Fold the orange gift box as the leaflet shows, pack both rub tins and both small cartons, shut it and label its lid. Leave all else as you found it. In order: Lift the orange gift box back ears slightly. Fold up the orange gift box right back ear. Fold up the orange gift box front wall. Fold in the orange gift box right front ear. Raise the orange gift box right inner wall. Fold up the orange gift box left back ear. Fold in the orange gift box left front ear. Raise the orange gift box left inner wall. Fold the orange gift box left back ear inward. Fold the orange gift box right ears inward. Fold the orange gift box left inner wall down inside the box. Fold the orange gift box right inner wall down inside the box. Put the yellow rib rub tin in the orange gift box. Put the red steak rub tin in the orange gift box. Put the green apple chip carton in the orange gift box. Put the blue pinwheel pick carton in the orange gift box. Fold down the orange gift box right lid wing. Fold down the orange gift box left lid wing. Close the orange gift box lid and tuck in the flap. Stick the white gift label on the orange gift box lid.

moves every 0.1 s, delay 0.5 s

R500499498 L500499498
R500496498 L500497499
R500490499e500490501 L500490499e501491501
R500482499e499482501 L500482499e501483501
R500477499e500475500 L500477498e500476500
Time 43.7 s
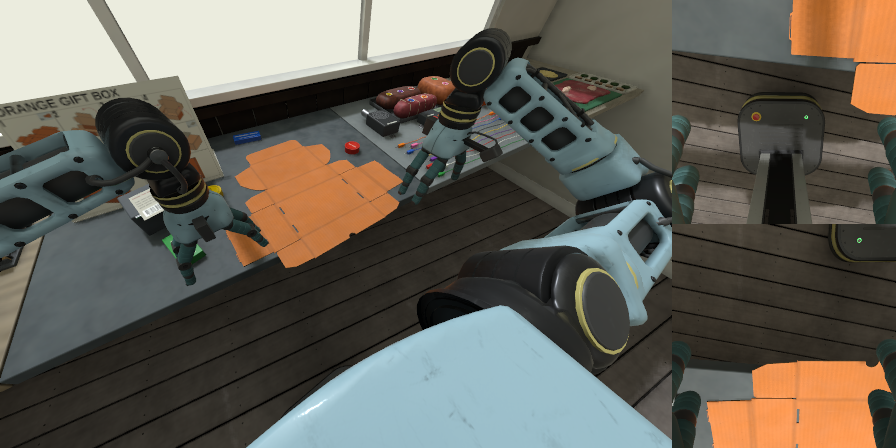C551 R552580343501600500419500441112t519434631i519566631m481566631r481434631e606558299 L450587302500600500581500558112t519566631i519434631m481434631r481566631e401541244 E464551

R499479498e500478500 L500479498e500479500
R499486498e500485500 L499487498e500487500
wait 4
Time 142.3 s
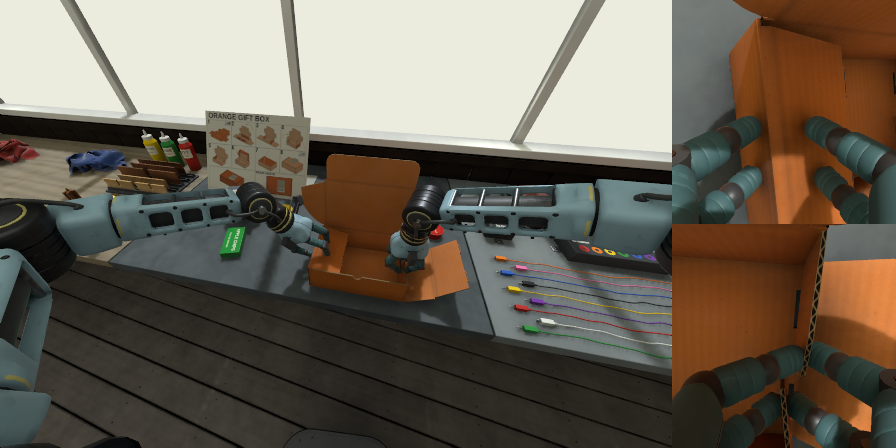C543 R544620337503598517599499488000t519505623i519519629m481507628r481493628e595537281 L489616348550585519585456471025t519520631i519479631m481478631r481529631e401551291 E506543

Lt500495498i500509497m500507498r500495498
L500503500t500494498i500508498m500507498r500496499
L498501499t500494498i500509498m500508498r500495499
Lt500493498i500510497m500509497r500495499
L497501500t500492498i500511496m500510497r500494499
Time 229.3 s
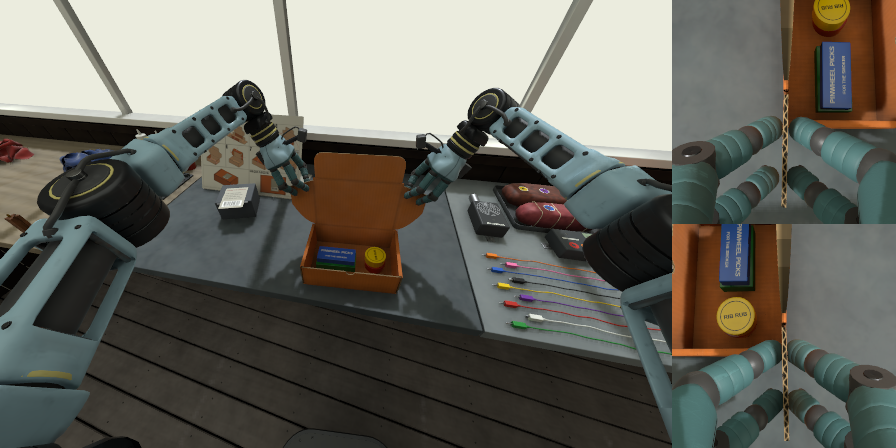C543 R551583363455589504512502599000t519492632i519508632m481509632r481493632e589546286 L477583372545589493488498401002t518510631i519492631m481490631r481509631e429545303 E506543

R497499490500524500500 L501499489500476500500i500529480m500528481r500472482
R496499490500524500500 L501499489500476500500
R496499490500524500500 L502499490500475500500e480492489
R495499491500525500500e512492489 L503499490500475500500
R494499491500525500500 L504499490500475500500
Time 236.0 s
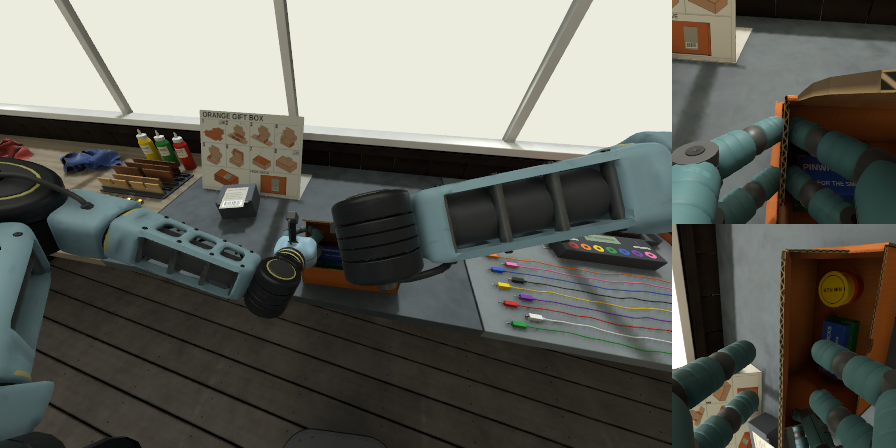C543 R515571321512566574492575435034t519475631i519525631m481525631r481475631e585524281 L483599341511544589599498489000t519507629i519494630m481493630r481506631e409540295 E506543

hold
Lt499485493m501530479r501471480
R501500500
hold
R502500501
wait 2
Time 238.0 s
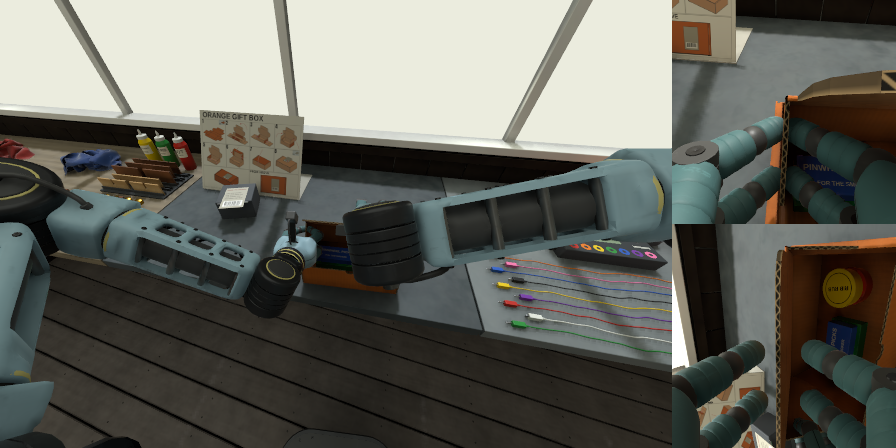C543 R517575325509565576493576435020t519481631i519518631m481518631r481482631e587527282 L483599341511544589599498489000t518507629i519495630m481493630r481506631e409540295 E506543

R501500499t500504500i500495500m500495500
R500503496502500500500t500504500i500495500m500495500
R500507493504500500500t500502499i500497498m500497498r500506498
R500512491505500499500t500506497i500490495m500491495r500513495
R500514491506500499500t500511494i500484491m500485491r500519491
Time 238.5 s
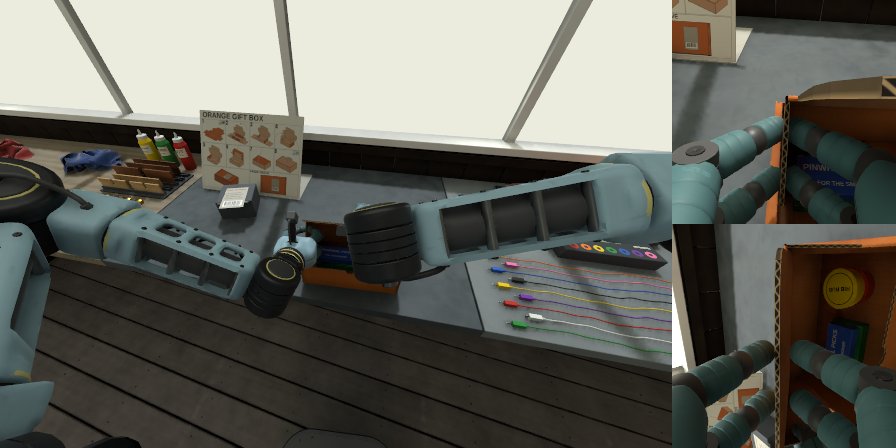C543 R517577326509565576493576435007t519488631i519511631m481511631r481488632e587528282 L483599341511544589599498489000t518507629i519495630m481493630r481506631e409540295 E506543

R500511493t500512494i500484491m500485491r500519490
Rm500486492
hold
Rt500510495
hold
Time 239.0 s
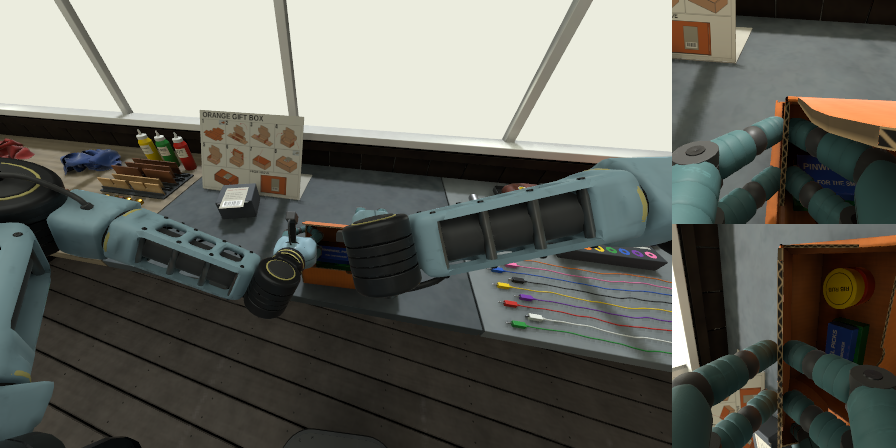C543 R517579325509562578493579439000t519491630i519505630m481505630r481490631e586529283 L483599341511544589599498489000t518507629i519495630m481493630r481506631e409540295 E506543

hold
L501499500499500501500t500492497i500515493m500517491r500483491
Lt500501500i500501500m500501500r500501500
L501499500500499501500t500502500i500498500m500498500r500502500
L500499497t500504500i500496500m500496500r500504500
L494496483500497502500t500510500i500487499m500490499r500513499
L489495470499494504500t500525500i500475499m500477499r500525499
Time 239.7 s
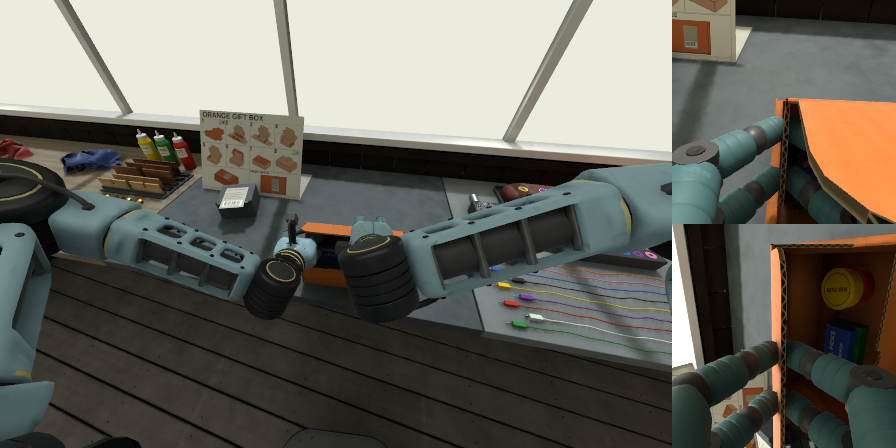C543 R517580324509559580494581441000t519491630i519505630m481505629r481491631e585529283 L483599341511544589599498489000t518507629i519495630m481493630r481506631e409540295 E506543

L486494469495493505500t500529501i500470500m500471500r500530500
L486495477491492506500t500520501m500478500
L487496486487493506500
L487497490485494505500
L486497494485497504500
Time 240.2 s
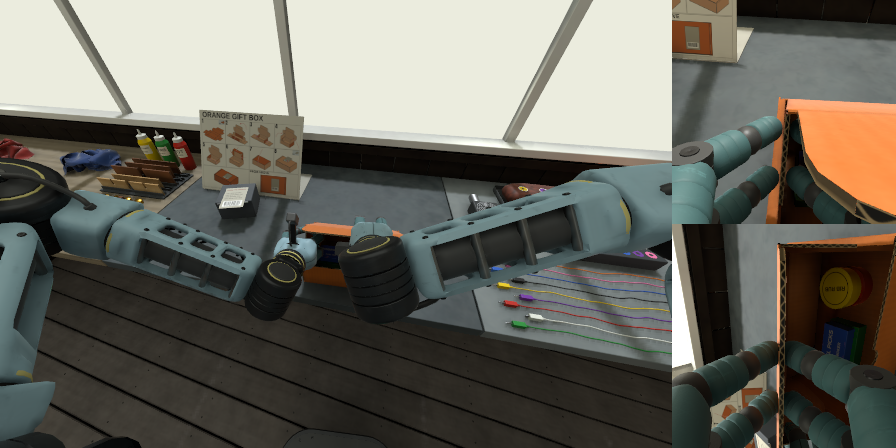C543 R517581323509559580493580441000t519492630i519505630m481504629r481491631e585529283 L483599340510544589599499490008t518513630i519489631m481488631r481511631e409540295 E506543

L485498496485500501500
L485498498485502500500
L484498498485504499500
L478497502486505497500
L472496508488506496500e460508462
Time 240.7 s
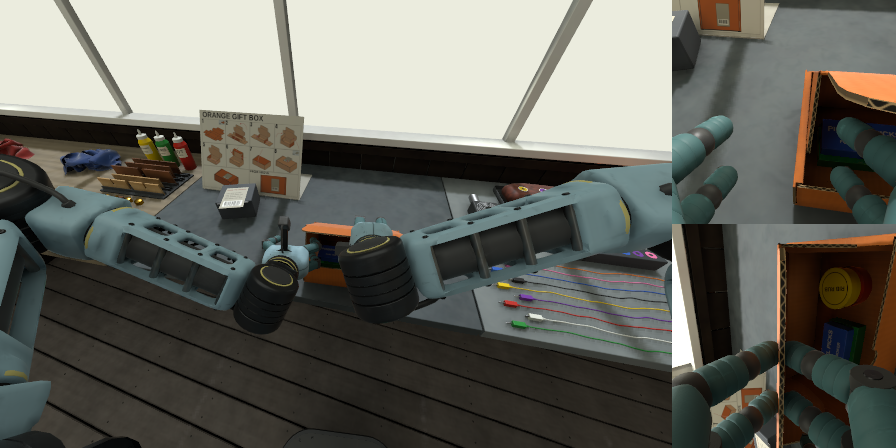C543 R517581324509560580494580441000t519492630i519505630m481504629r481491631e585529284 L477598331498555583600506499064t518541631i519460631m481460631r481540631e408538294 E506543

L467493523488505496500e466507464
L468491539486503498500e481502478
L480490555485501500500e503494502
L493490565485501501500e522488522
L504490570486500501500e538486536
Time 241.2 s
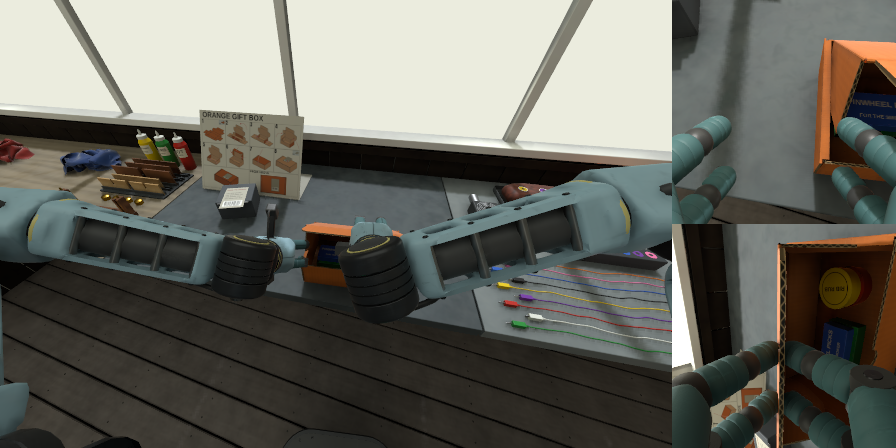C543 R517581324509560580494580441000t519492630i519505630m481504629r481491631e585529284 L470597330499572570600506495065t518541631i519459631m481460631r481541631e397538285 E506543

L510491570487500501500
Ri500484491m500487493r500519490 L517492564489500501500
L524496555490500501500
L534500541493500501500
L543505528495500501500
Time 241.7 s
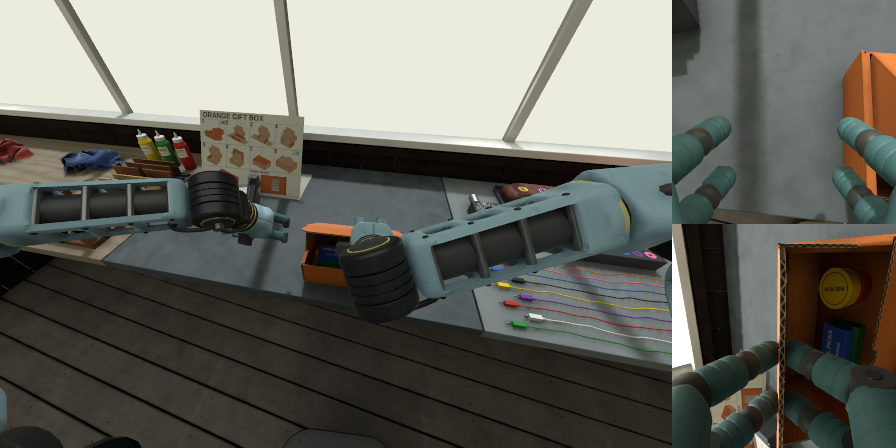C543 R517581324510560580494580441000t519492630i519505630m481504629r481491631e585529284 L460595349504585552599501490065t518541631i519459631m481460631r481541631e394537282 E506543

L552510516496500501500
L557513509
L560514505498500501500
L561515503
L561515503498500501500
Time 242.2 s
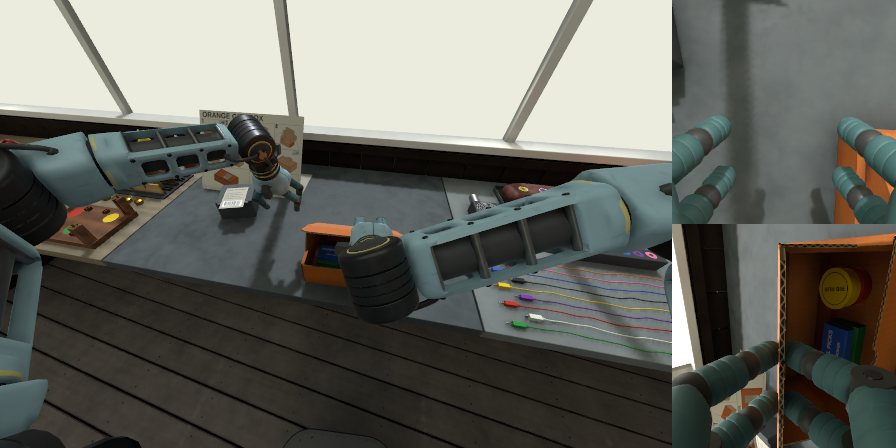C543 R517581323510560580493580441000t519492630i519505630m481504629r481491631e585529283 L467593372504593538599500490065t518541631i519459631m481460631r481541631e415536297 E506543

L561515502
L558516501498500501500
L552519500
L537524496
R500501499501500500500 L521529492501500500500
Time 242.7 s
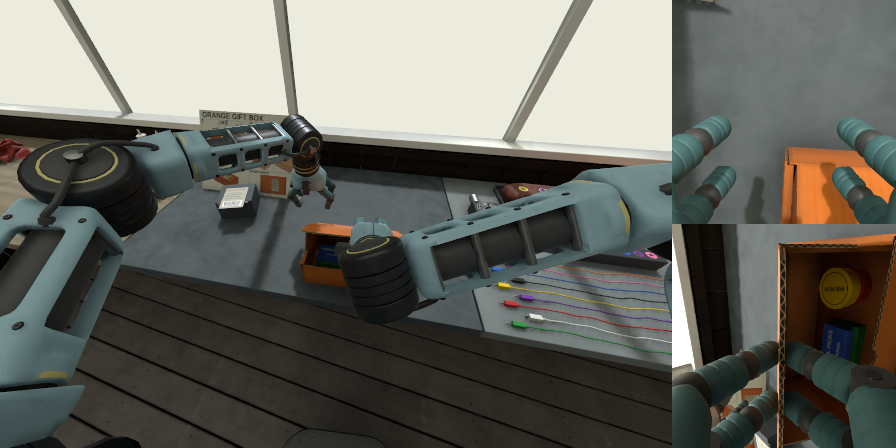C543 R517581323510560580493580441000t519492630i519505630m481504629r481491631e585529283 L487597376503594534599501490065t518541631i519459631m481460631r481541631e433539303 E506543

R500504498505499500500 L508529489502500500500
R499509497510499499500e493500503 L501526488
R500514498516499498500e485501506 L499516491
R500516499520500497500e474498508
R500517501523500497500e465496509 L500503498
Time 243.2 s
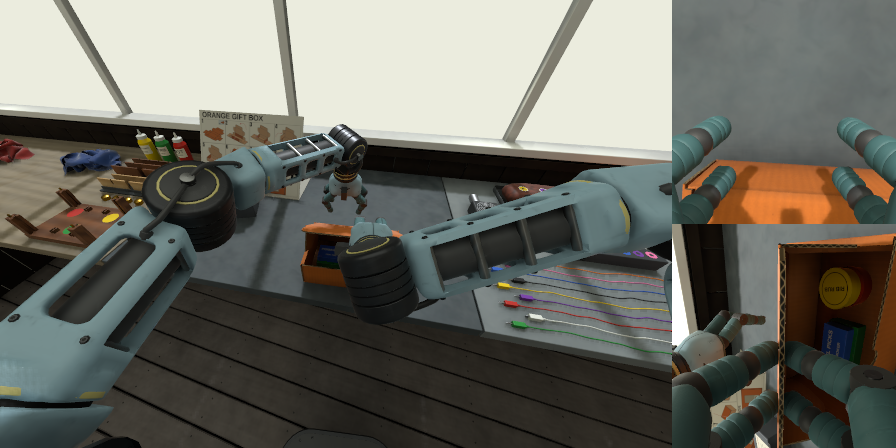C543 R517581323509560580493580441000t519491630i519505630m481505629r481491630e584529283 L509605378502595531600501490065t518541631i519459631m481460631r481541631e458548303 E506543

R500518503524500498500e457494508
R500518505523500498500i500485492m500488495e454495507
R499518508521500498500e452498506
R499517511518500498500m500486492r500519491e454501504
R499517513516500498500e456504503
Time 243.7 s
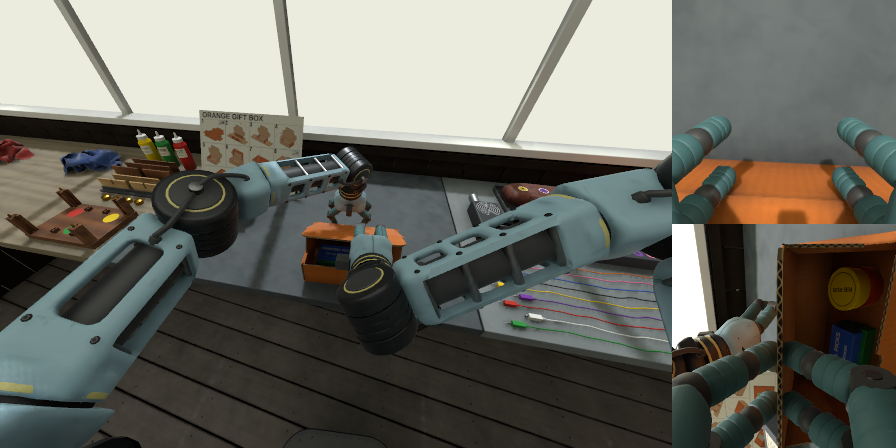C543 R517584323510547588495588453000t519491630i519505630m481504629r481491630e581529285 L511613375502594533600501490065t518541631i519459631m481459631r481541631e455549304 E506543

R499516513514500498500e461507502
R499513509512500498500e467507501
R499508506i500483490m500483491r500518492
Lm500502501
hold
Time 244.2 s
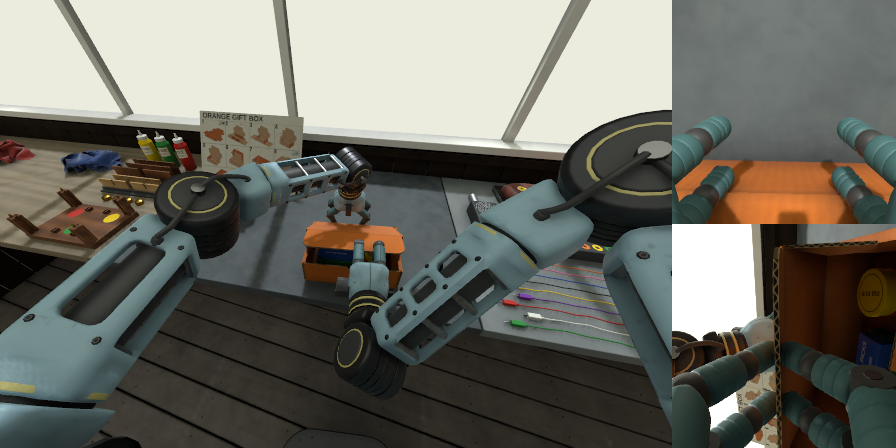C543 R517590324511515598498599485000t519491630i519504629m481505629r481491630e559528289 L510613376502594533599501490065t518541631i519459631m481458631r481541631e455550305 E506543

hold
R498501503
R498501505499501501500 Lm500503500
R498501507
R498500508499502501500t500509497i500481489m500481489r500517492 Lr500501500
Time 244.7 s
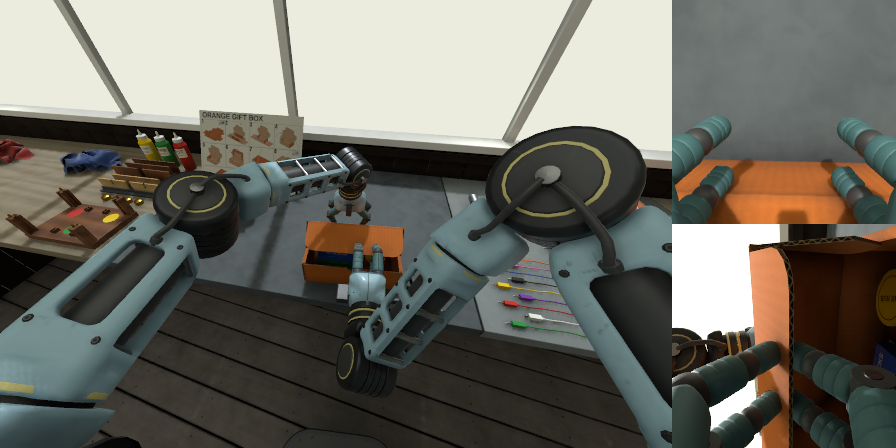C543 R518594326511502599500600498000t519492629i519506630m481506630r481492630e551530288 L510613375502594533599501490065t518541631i519459631m481458631r481541631e455550304 E506543

hold
hold
Ri500482489m500482490r500516493 Lr500502500
hold
Lm500503499
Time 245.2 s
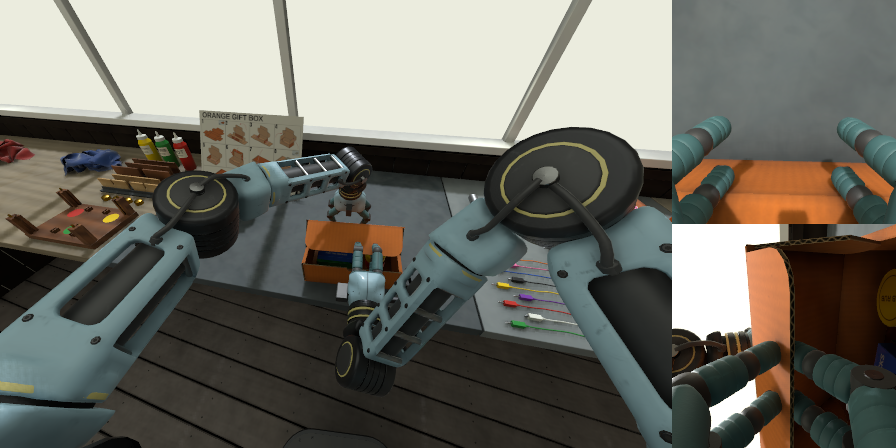C543 R517594327512502599500600498000t519492629i519506630m481506630r481492630e550530288 L510613375502594533599502490065t518541631i519459631m481458631r481541631e455550304 E506543

Ri500481489m500481489
Rt500499500i500503500m500503500r500499500
Rt500499500r500501500 Lm500503500
Rt500501500i500503500m500503500r500501500 Lr500501499
Rt500501500i500503499m500503499r500501500
Ri500503500m500503500
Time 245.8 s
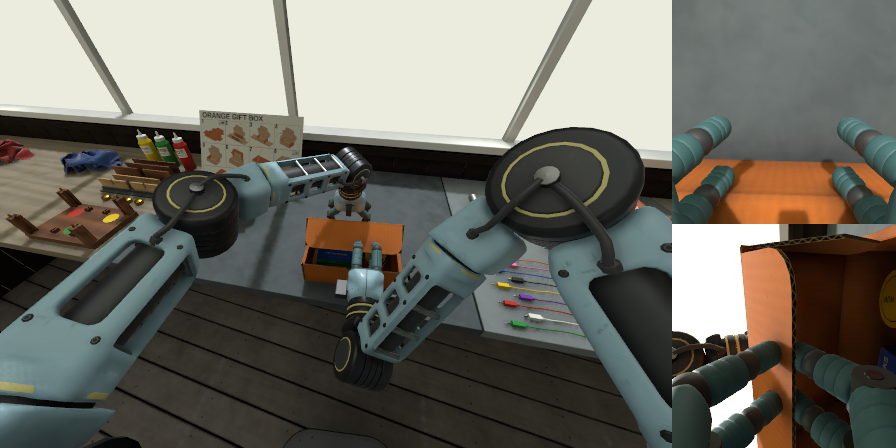C543 R517593328513502599499600498000t519492629i519507631m481507631r481492630e551530288 L510613375502594533599502490065t518541631i519459631m481459631r481541631e455550304 E506543

Ri500503500m500503500 Lr500501500
Ri500503500m500503500 Lm500503501
hold
hold
hold
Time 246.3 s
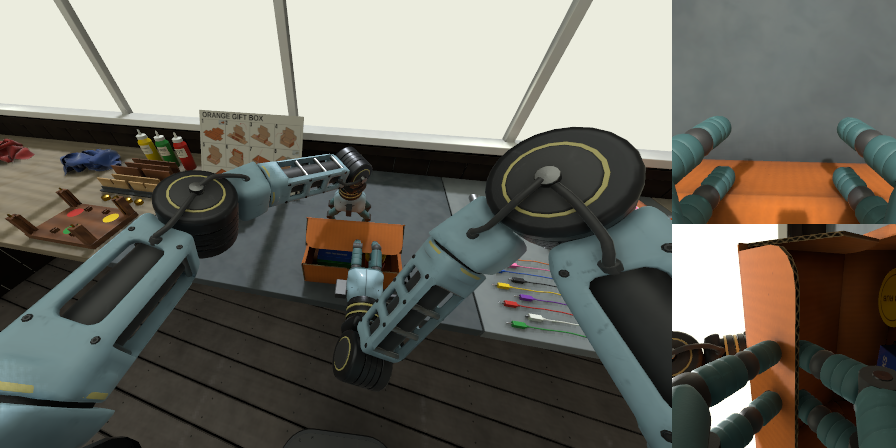C543 R517594328513502599499600498004t519491629i519511631m481511631r481491630e551530288 L510613375502594533599501490065t518541631i519459631m481459631r481541630e455549304 E506543

R500502499495500500500 Lr500500501
R501504499490500501500
R501506501485500502500
R502507504481500502500
R502507507478500503500
R502506508476500503500i500504500m500504500
R502505509475500503500i500503499m500503499 Lm500502500r500499500
R502504509475500503500i500503499m500503499e533488491
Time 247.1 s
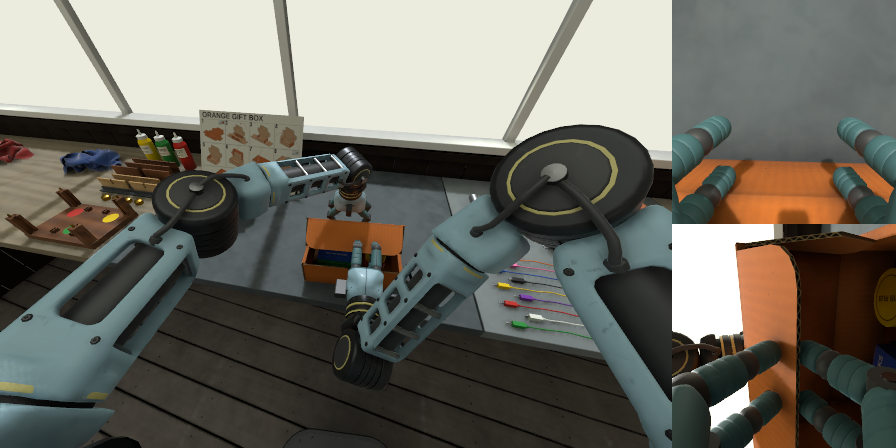C543 R517594328513508599499600492008t519491629i519515631m481515631r481491630e554529288 L511613375502594533599502490065t518541631i519459631m481459631r481542631e455549304 E506543

R501503507475500503500t500499500i500503499m500503499r500502500e529489490
R501501505478500503500t500499500i500505500m500505500
R500500503484500503500i500505500m500505500 Lm500501500
Ri500506500m500506500r500499500
Ri500505500m500505500r500499500 Lm500501499
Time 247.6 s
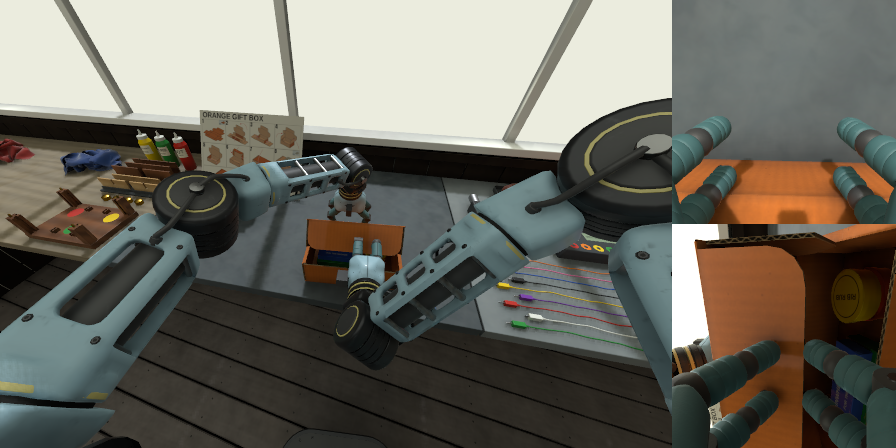C543 R518598330512538592495593462013t519491629i519520631m481520631r481489630e567523286 L511613375502594533599501490065t518541631i519459631m481460631r481542631e455550304 E506543

hold
Lr500500499
R500500499500500500500 L500499499
Rr500500501
hold
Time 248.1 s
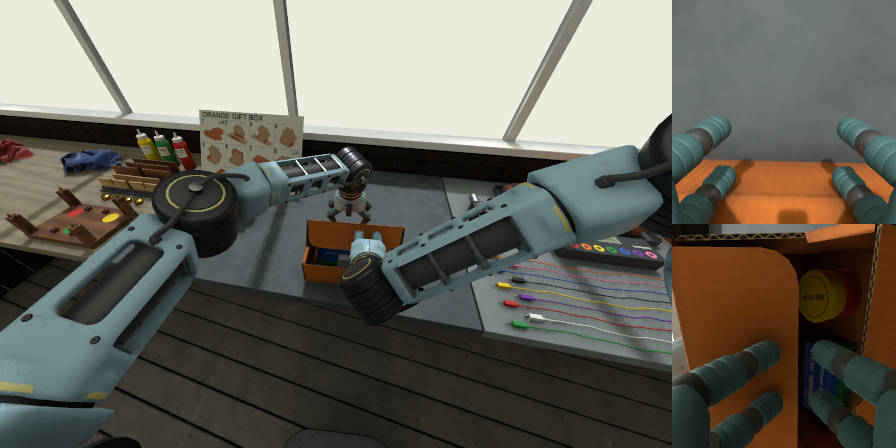C543 R518598332510558581493581442019t519491629i519526631m481526631r481492629e573521283 L511613375502595533599501490065t518541631i519459631m481459631r481541631e455549304 E506543

Rr500501500 Lm500501501
Rr500499500
R500500499499500500500t500492502i500492500m500492500r500491502
R499500496496500500500i500489500m500489500
R498500492494500500500i500492501m500492501 L500498499r500500501
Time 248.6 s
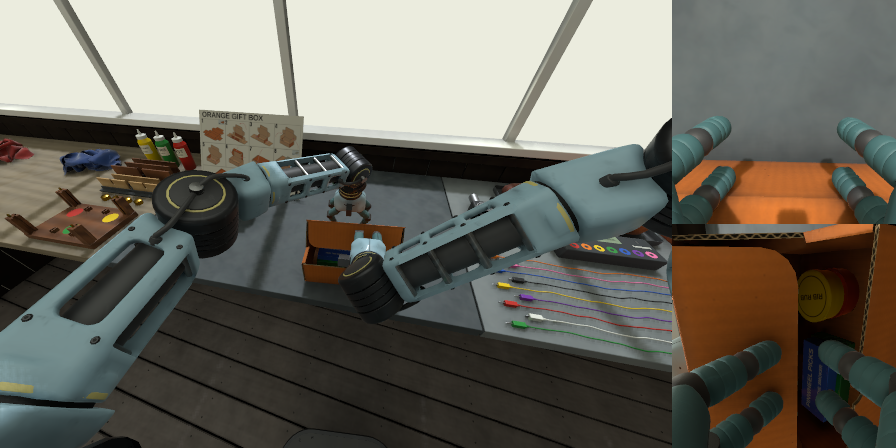C543 R518598331510559580493581442022t519491629i519529631m481529631r481492629e574521283 L511613375502595533599501490065t518541631i519459631m481459630r481541631e455549304 E506543

R498500489493500501500t500500499i500499499m500499499r500501499 L503494501500502499500
R498500488t499505498i500496498m500496498r500508497 L505488500
R498501488496500501500i500497498m500497498r500507497 L503482492499502499500
R499502490497500500500t500504499i500495498m500495498r500506498 L500479483m500499500
R499505492t500494503i500506502m500506502r500492503 L497479476
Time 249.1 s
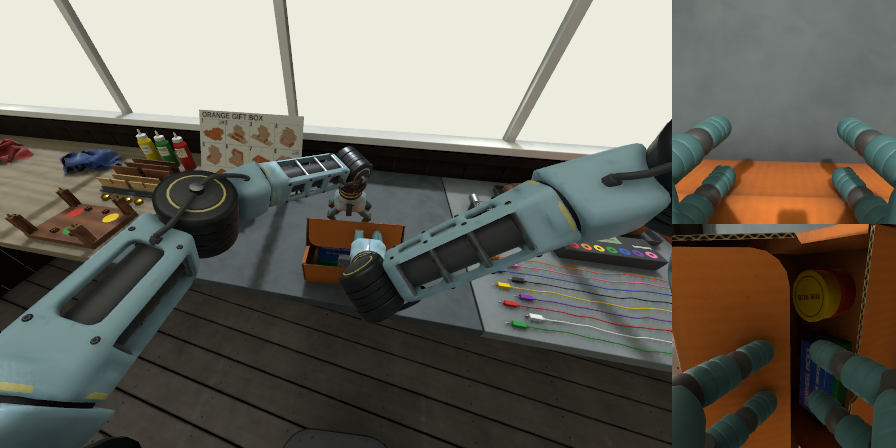C543 R518598331510561579492580440020t519485630i519522631m481522631r481486630e574521283 L511613375502595533599501490065t518541631i519459631m481459631r481541631e455549304 E506543

R499507494498500500500t500492503i500499502m500499502 L495481473499500500500
R499508496498500500500t500492503i500499502 L495484473498500500500
R499508498t500494502r500496501 L496487475497500500500
R500506499t500496501 L498493482
R500503499499500500500 L499496489
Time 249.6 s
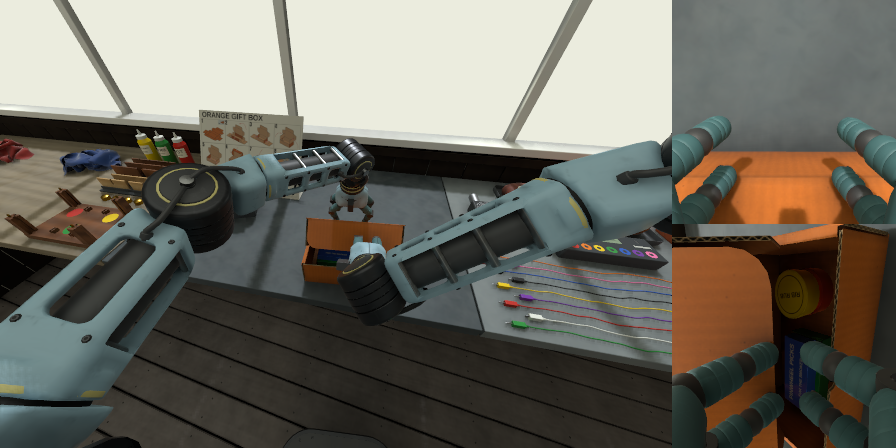C543 R517599326509566575492575435012t518489629i519517629m481518629r481492628e575520282 L512608372504595532599500488065t518541631i519459631m481460631r481541631e454547304 E506543

hold
Lr500500499
hold
Rt500498500
L500502497m500500499
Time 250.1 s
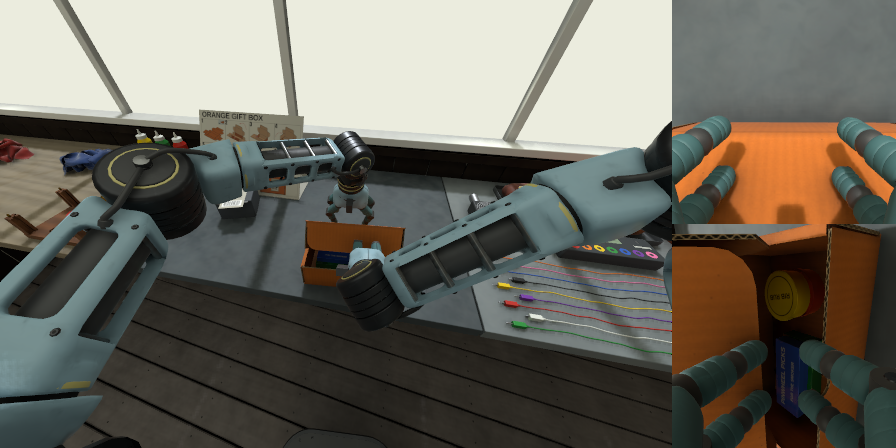C543 R517602325510567573492574433019t518482632i519517631m481517631r481483631e574522283 L510602363504595530599500488065t518541631i519459631m481459631r481541631e446540303 E506543

L500503497
R500499500t500499500r500499500 L500504496
L500506495
L500507495r500501501
L499507495
L499506495m500500501
Rt500499501r500498501 L500506495
Rr500497501 L500506496
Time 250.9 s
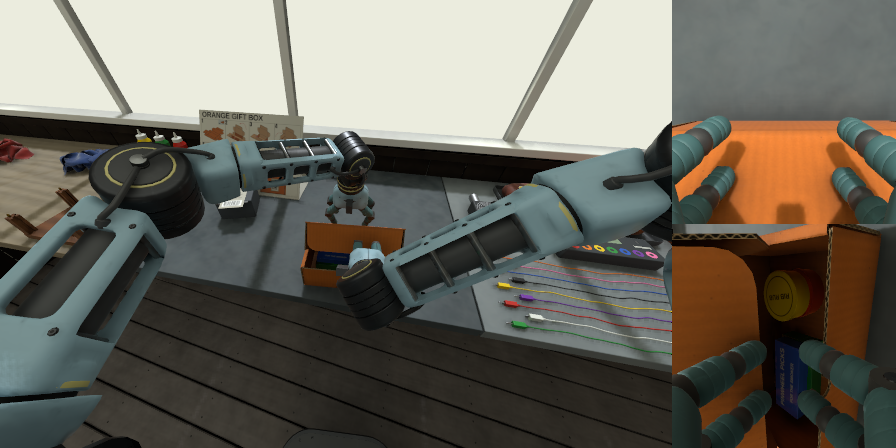C543 R517602325510568573492574433019t518482631i519517631m481517631r481484631e575522283 L510602363504595530599499488065t518541631i519459631m481459631r481541630e445540303 E506543

hold
Rr500496501 Lr500501501
Rt501497501
Rr500495501 L500505497
hold
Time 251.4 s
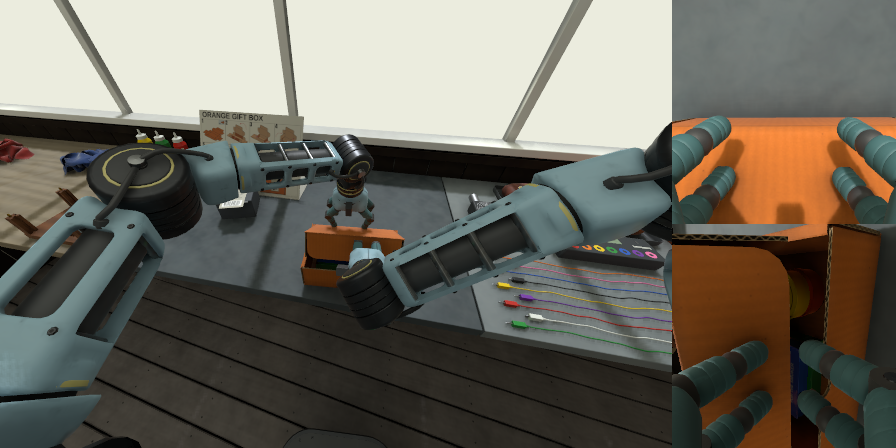C543 R517602325510568573492574433018t518483631i519517631m481517631r481484630e575522283 L510603362504595530599499488065t518541631i519459631m481459631r481541631e444540304 E506543

R500500501
R500503501501499500500r500495502
R500506502500498500500t500496501 L500506496
R500508501r500494502 L500507495
R500510500498499501500t499496501 L499507495
R499511499498500501500e498504503 L499508494
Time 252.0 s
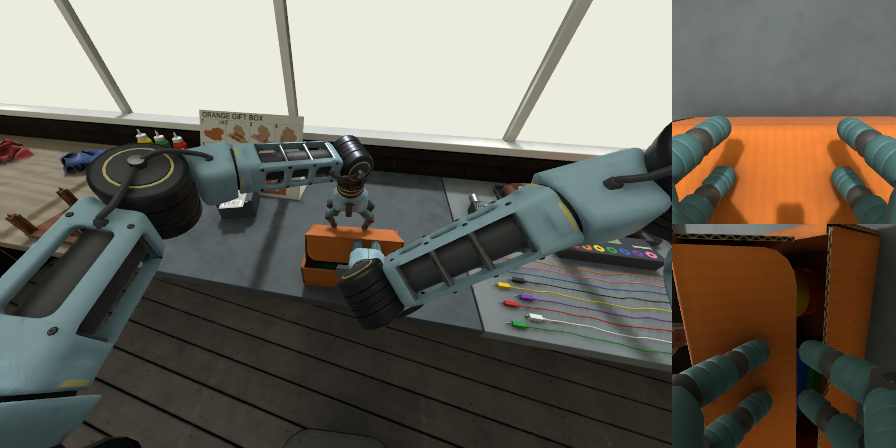C543 R517602325510568573492573433017t519484631i519517631m481517631r481484630e575522283 L510603362504595530599499488065t518541631i519459631m481459631r481541631e444540304 E506543

R499512497497500501500 L499509493r500502500
R499511496496500501500 L499510493
R499510496495500500500 L499510493
hold
R499503499498500500500
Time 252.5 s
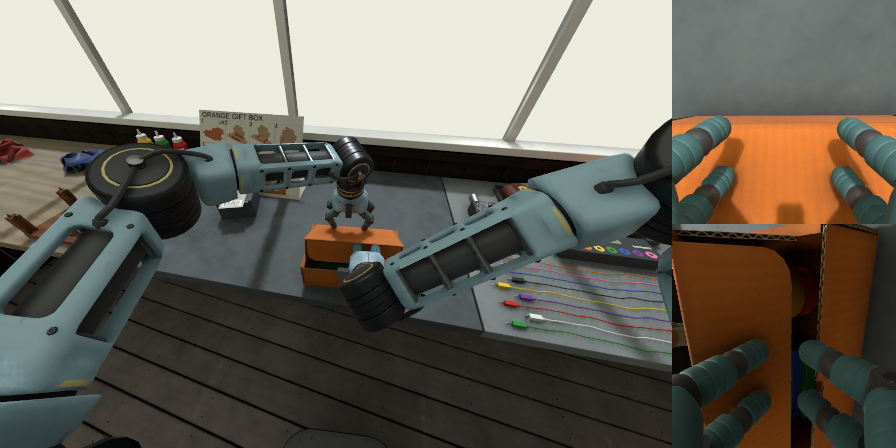C543 R517605325508568572493573432018t519483631i519517631m481517631r481483631e575523284 L510604361504595530599499488065t518541631i519459631m481459631r481541631e444540304 E506543

hold
hold
R500499500
Rr500494501
R499499497 L499507496
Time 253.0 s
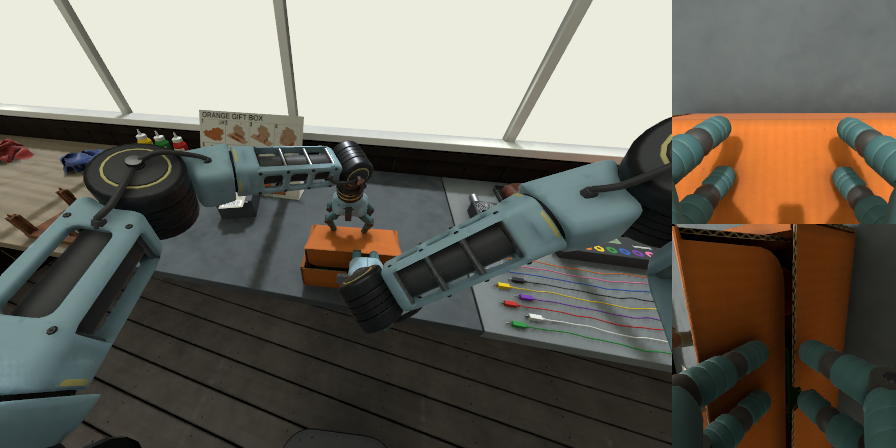C543 R517609323508572569492569428018t518483631i519517631m481517631r481483631e574525285 L510605360504595530599500488065t518541631i519459631m481459631r481541631e443541304 E506543

R499498491 L499509495498500501500
R499496484499500500500 L499510494
R500492478497500501500 L499511494497500501500
R505487476494500501500t500497500 L499511494497501501500
R512482476491500501500t500501500r500501500 L499511495497501501500
R524478478489500501500t500503499r500504499e537484477 L499510495497500500500r500499500
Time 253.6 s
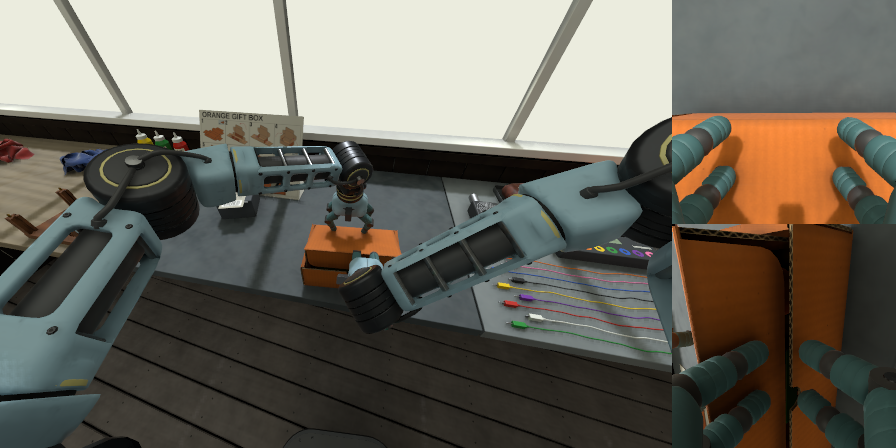C543 R517609322508573568492569428018t518483631i519517631m481517631r481483631e574525285 L510605360504595530599500488065t518541631i519459631m481459631r481542631e443541304 E506543

R534475480488500501500 L499510495497500500500m500499500
R542474484487500501500 L499510497497500500500
R545476489487500501500r500502500 L500510497497500501500
R540481493488500501500 L499510498
R533486496491500501500 L499511498
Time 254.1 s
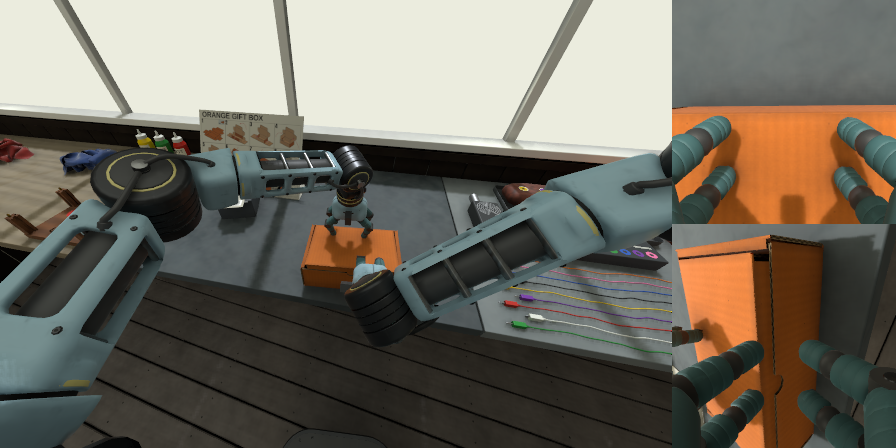C543 R520604314507578562491563422020t518481632i519517631m481517631r481480632e581521281 L510609358503597526599500488065t518541631i519459631m481459631r481542631e444542304 E506543

R521492497494501501500 L499511498499500500500r500499501
R511496499 Lm500501501
L498511499
R500499500499500499500
Lm500502501
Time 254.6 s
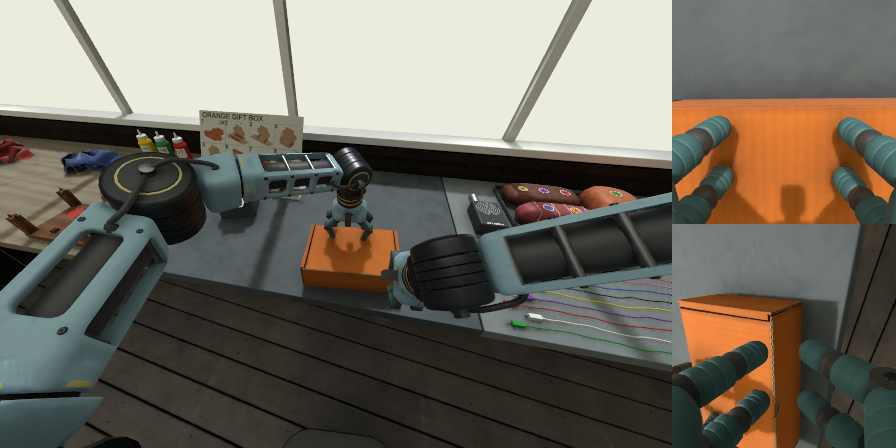C543 R536596309505587549491549413018t518483631i519517631m481517631r481483631e602520267 L509610358503597522599500488065t518541631i519459631m481458631r481541630e444544305 E506543

R499500500 L499511499
Lm500502502
hold
hold
R499500501 Lm500503502
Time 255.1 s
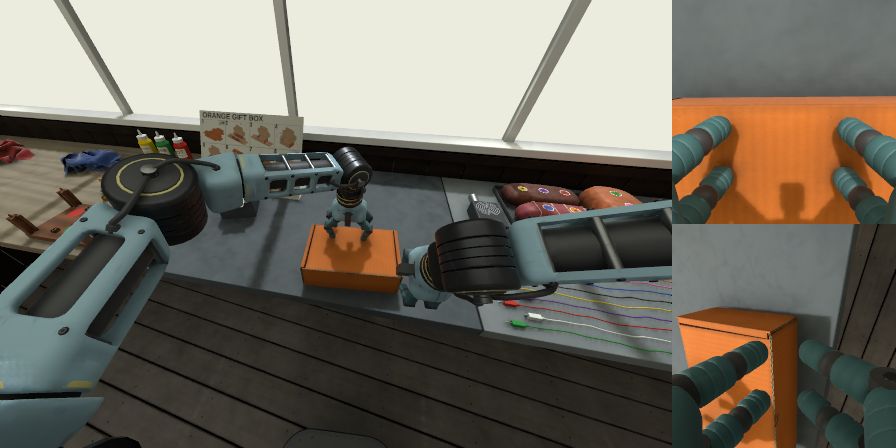C543 R539595309505589546490546412018t518483631i519517631m481517631r481483631e605521264 L509610358503598521599500488065t518541631i519459631m481458631r481542631e445544305 E506543

R498500501 Lr500498501
Lm500503501
Lr500498502
hold
hold
Rt500492500i500508500m500509500r500491500 L499499500500500500500t500492500i500509500m500509500r500491500
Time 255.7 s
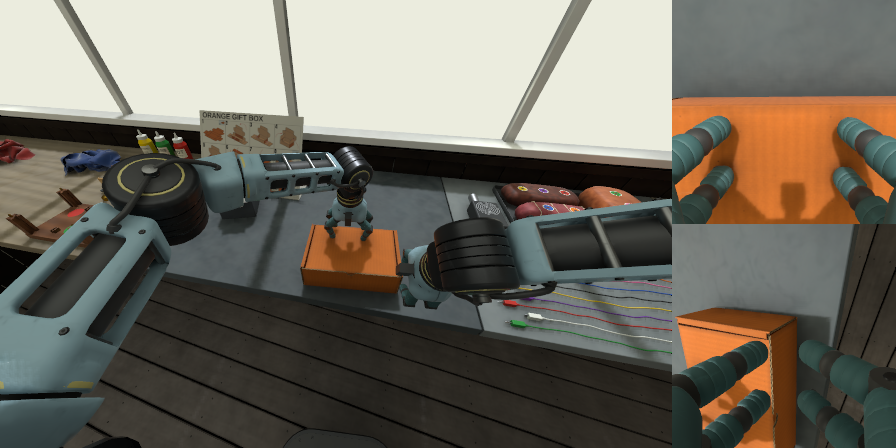C543 R539595309505589546490546412018t518483631i519517631m481517631r481483631e605521265 L509610358502598521599501488065t518541631i519459631m481458631r481542631e445544305 E506543

Rt500482500i500518500m500518500r500482500 L498486501499500500500t500488500i500512501m500512500r500489500
Rm500517500 L490477498498500500500t500488499i500512500
R498498502501500500500 L480471492498500500500t500489500i500512500m500512500r500488500
R491495515505501499500e487493509 L465475481496499500500t500495500i500505500m500505500r500489500
R483493533509502498500e475491519 L453481475495499500500t500496500i500505500m500506499r500494499
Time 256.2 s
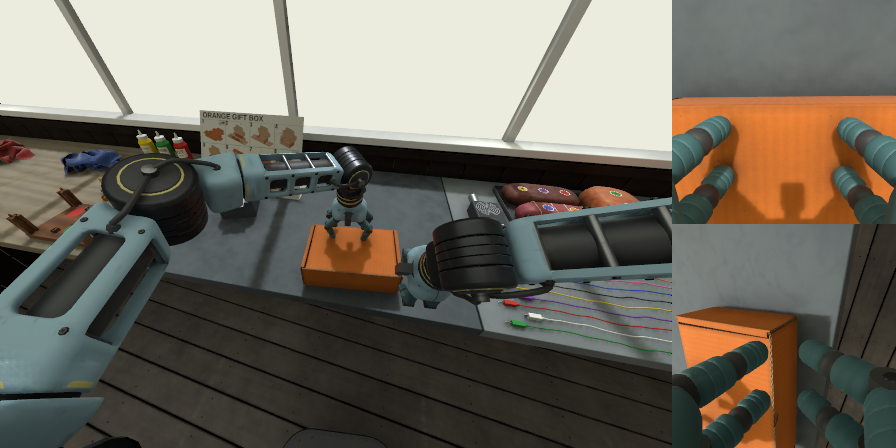C543 R539595309505589546490546412018t518483631i519517631m481517631r481483631e605521265 L510610358503598521599500488065t518541631i519459631m481458631r481542632e445544305 E506543

R476492547512503498500e465491526 L445486472494499500500i500503499r500497499
R473493553514503498500 L441489471493499501500t500494499i500509498m500510498r500492498
R471495553515504498500 L441489470493499501500t500498499i500503499m500503499r500496499
R469498550516504498500 L443489468493499501500t500495498i500507498m500507498r500492498
R466502548516504497500 L443488468493500501500t500502501i500497501m500498501r500502501e451496476
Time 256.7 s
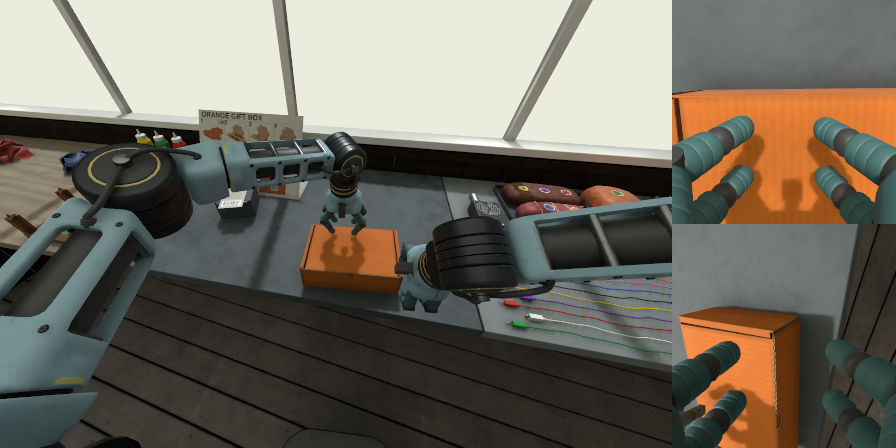C543 R538594310505588547490547412053t518465631i519534631m481534631r481466631e604520264 L504602355502598519599500488034t518525631i519474631m481472632r481527632e439540303 E506543

R463506547517503497500 L443488468493500501500
R461510546517503497500 L442488469492499501500
R461512544517503498500e444519523 L444489470492499502500
R466511537515503498500 L452491474493499502500
R473508529512502499500 L463493479495500501500
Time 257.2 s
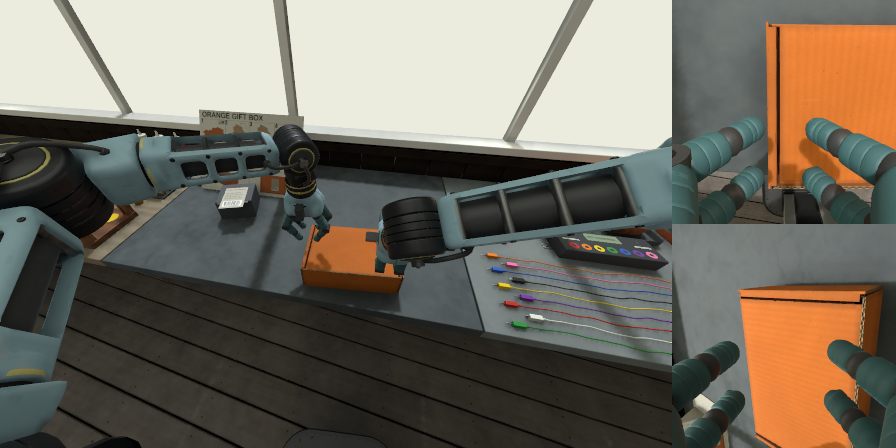C543 R529592331511578561488562423054t518465631i519535631m481535631r481465631e589519275 L482597344502599511599499489023t518520630i519481630m481479630r481520630e416536297 E506543

R484504517508501500500 L477495486
L490497492498500501500
L498499497
R501500500501500500500
hold
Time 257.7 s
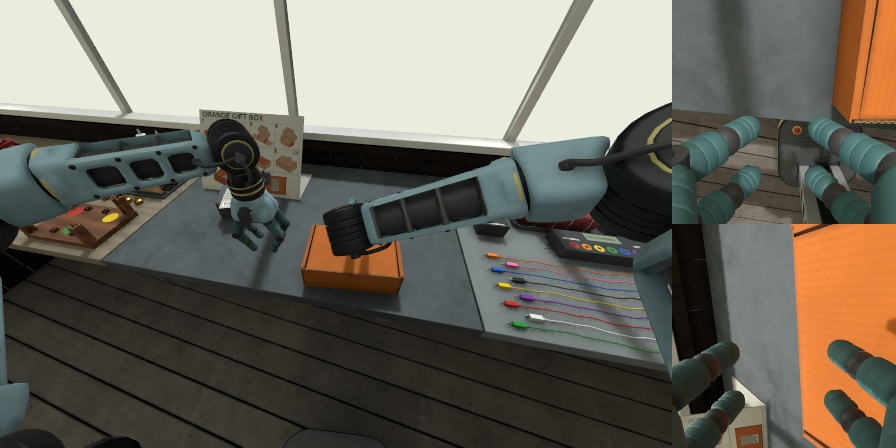C543 R513595352518561577487579440054t518465631i519535631m481535631r481465631e565525287 L458592331501600501599499490029t518523631i519478631m481477631r481522631e396537283 E506543

hold
hold
hold
R502500498
R503499498
